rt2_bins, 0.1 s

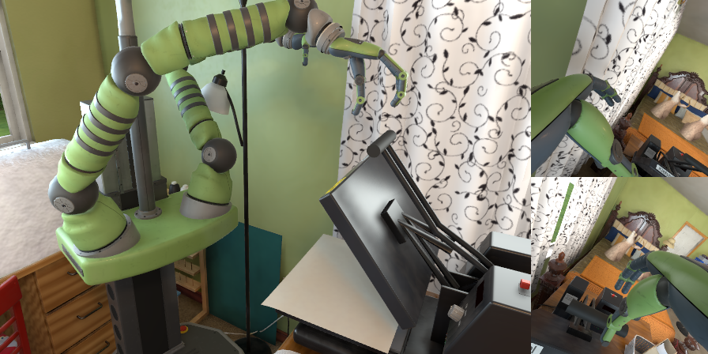R 645 233 568, 30 10 -95, 91 27 32, 70, tips 15 -2 145, 23 83 144, 6 84 144. L 303 482 633, 81 -31 -49, -45 -88 -19, 118, tips 15 27 141, 23 -110 144, 6 -110 144. Camera 1090 -486 716, -69 63 -36, 67 74 0

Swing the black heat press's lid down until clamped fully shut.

0 128 128 128 128 128 128 103 128 128 128 128 128 128 128 128 128 128 128 128 128 128 128 0 128 128 128 128 128 128 128 128 128
